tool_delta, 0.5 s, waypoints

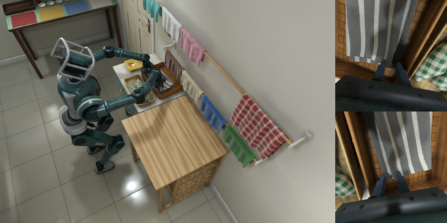R -10 1456 1299, 18 98 13, 77 -22 60, 28. L -115 1458 1442, 10 99 7, -79 12 -60, 29. Base. Camera 1510, 3 81 59, 100 -3 0

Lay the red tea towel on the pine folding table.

R499499451500500502504 L500497449502500502503 B500500500
